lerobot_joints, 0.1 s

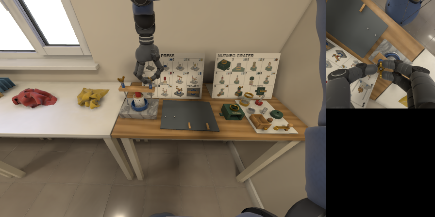R joints 132 18 -116 106 -68 35 59, 696 -2 1037, 0 0 -100, -45 89 0, 8, tips 0 -19 159, 15 12 160, -15 13 161. Torso joints 527. Base. Head -6 42. Camera 139 -12 1349, 73 -8 -68, -11 -99 0
{"j1.pos": 132.4, "j2.pos": 18.3, "j3.pos": -115.7, "j4.pos": 106.2, "j5.pos": -68.4, "j6.pos": 34.9, "j7.pos": 58.8, "grip.pos": 6, "thumb_x.pos": 0.0, "thumb_y.pos": -18.8, "thumb_z.pos": 159.2, "index_x.pos": 15.2, "index_y.pos": 11.8, "index_z.pos": 160.4, "middle_x.pos": -15.2, "middle_y.pos": 12.6, "middle_z.pos": 160.7, "t1.pos": 527.1, "forward.pos": 0.0, "left.pos": 0.0, "turn_left.pos": 0.0, "pan.pos": -6.0, "tilt.pos": 42.3}

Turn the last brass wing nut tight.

{"j1.pos": 131.4, "j2.pos": 18.8, "j3.pos": -114.2, "j4.pos": 106.0, "j5.pos": -70.1, "j6.pos": 34.3, "j7.pos": 71.5, "grip.pos": 2, "thumb_x.pos": 0.0, "thumb_y.pos": -16.3, "thumb_z.pos": 158.7, "index_x.pos": 15.2, "index_y.pos": 8.2, "index_z.pos": 160.3, "middle_x.pos": -15.2, "middle_y.pos": 12.1, "middle_z.pos": 159.7, "t1.pos": 527.0, "forward.pos": 0.0, "left.pos": 0.0, "turn_left.pos": 0.0, "pan.pos": -6.0, "tilt.pos": 42.2}
